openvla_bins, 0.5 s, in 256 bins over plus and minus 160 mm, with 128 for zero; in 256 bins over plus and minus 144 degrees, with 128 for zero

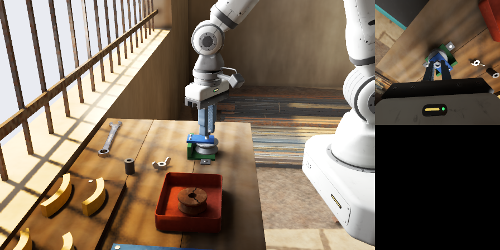R 48 10 935, 1 91 41, -67 31 -68, 16. Camera 456, -1 -91 -41

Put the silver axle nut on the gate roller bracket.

129 133 130 128 131 129 24
